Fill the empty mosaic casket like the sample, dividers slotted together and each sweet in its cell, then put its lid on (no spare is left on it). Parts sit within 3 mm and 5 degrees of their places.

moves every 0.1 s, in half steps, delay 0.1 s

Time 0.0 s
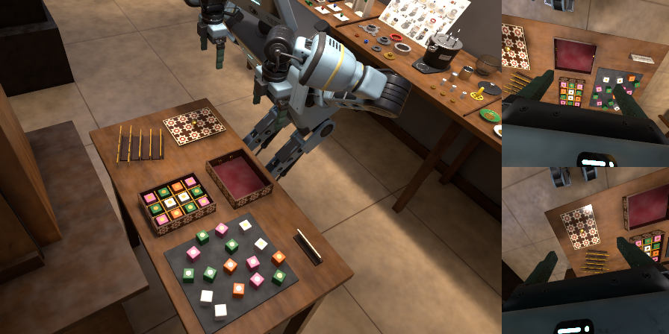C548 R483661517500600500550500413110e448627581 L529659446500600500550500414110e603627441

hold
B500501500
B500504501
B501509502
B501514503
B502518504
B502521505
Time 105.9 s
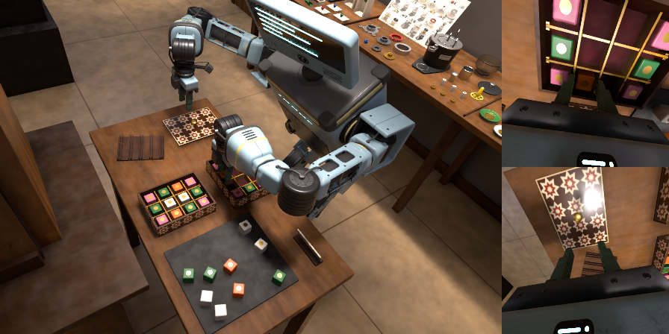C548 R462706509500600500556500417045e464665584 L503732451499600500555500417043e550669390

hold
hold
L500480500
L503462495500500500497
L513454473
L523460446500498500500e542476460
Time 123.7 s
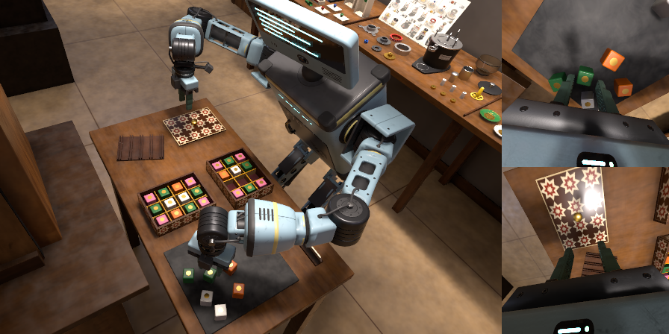C548 R462706509500600500556500417045e464665584 L500729360501600500593499464040e577668370

L500522500
L500510500
hold
L500502500
hold
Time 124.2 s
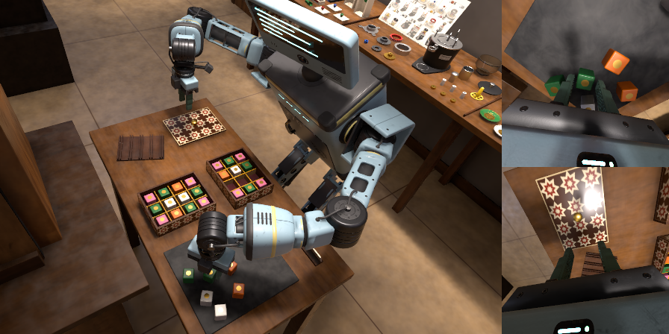C548 R462706509500600500556500417045e464665584 L500732360501600500593499464037e576670370

L500500500500500500497
hold
L500498500500500500497
L500500500
L500500500500500500497
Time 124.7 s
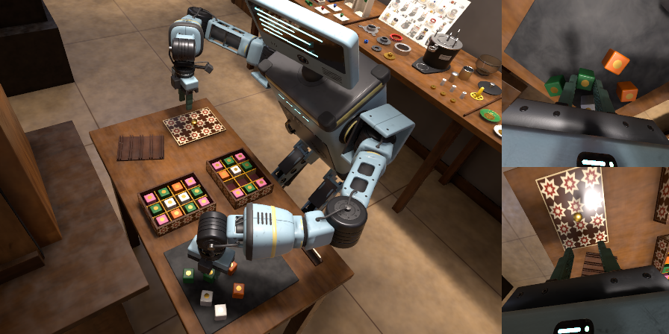C548 R462706509500600500556500417045e464665584 L500732360501600500593499464031e576670370

hold
L500500500500500500497
hold
L500496500
L500478500500500500497
L500456504
L502438523500504500500e507468500
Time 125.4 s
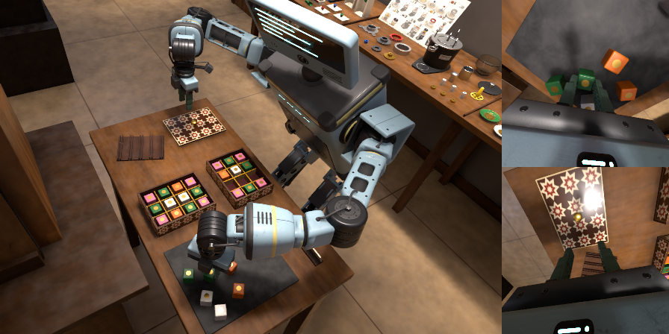C548 R462706509500600500556500417045e464665584 L500727361501600500593499464029e577668370

L508436548500510500500e508462498
L510460577500518500500e514476497
L513490599500522500500e507492497
L512502607500524500500e500494500
L511502609503524499500e490494505
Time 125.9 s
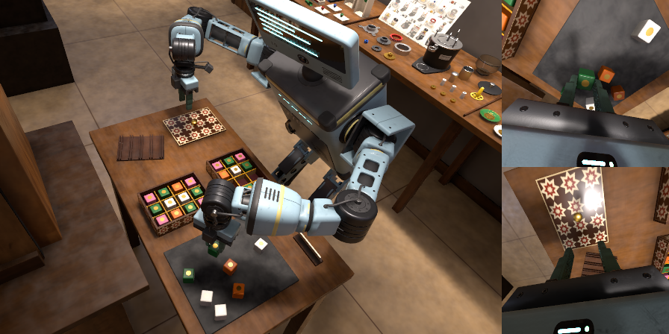C548 R462706509500600500556500417045e464665584 L503718382500600499586499449029e579662370

L511500612503524499500e483496508
L513500610502524501500e479496510
L514502608500522500500e473496513
L511502609501522498500e465496518
L511502609503524499500e459496524
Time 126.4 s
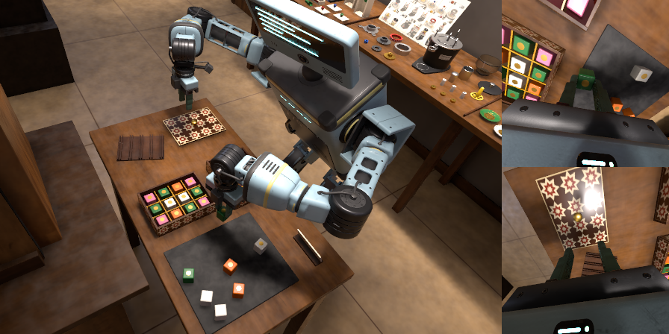C548 R462706509500600500556500417045e464665584 L506719412500600500573500431029e572661373

L512502607503524499500e455496526
L512502603500522500500e455496530
L510502596500520500500e455494533
L507500571503516499500
L505500544503510499500
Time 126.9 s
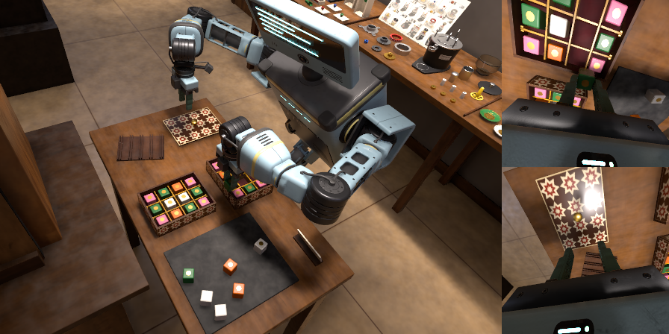C548 R462706509500600500556500417045e464665584 L509719437500600501559500419029e561659381

L503500521
L501502506500502500500
L500500500
hold
hold
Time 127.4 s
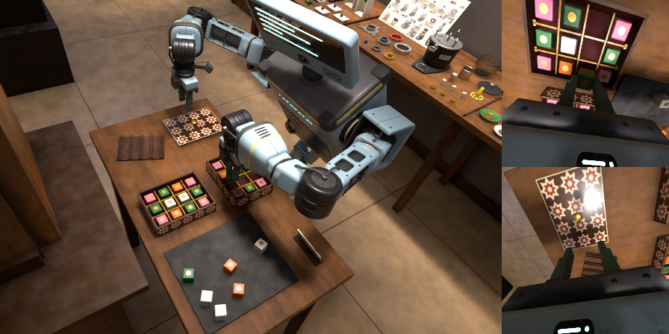C548 R462706509500600500556500417045e464665584 L509719441501600501556501417029e560659382

hold
L501516498
L501532498499500502500
L499542497
L499544497
L500540500
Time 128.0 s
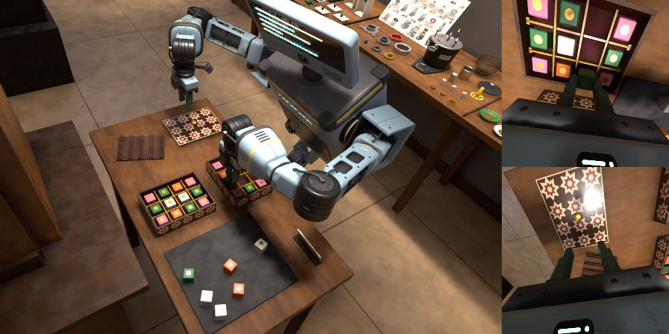C548 R462706509500600500556500417045e464665584 L509726441500600501556501417029e559664382

L500532500
L500520500
L500508500500500500514
hold
hold
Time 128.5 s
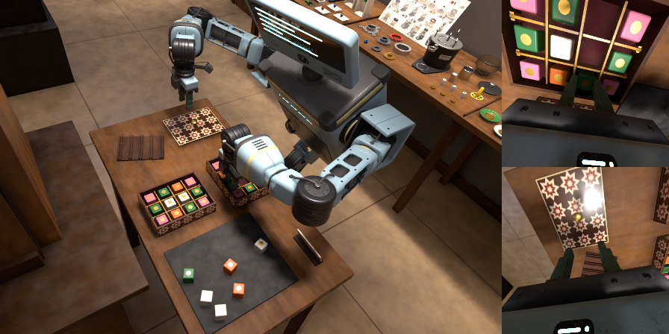C548 R462706509500600500556500417045e464665584 L509732441500600501556501417040e559667382

hold
hold
hold
L500478500
L504456493500498500497e510468495
L515454465499494502500
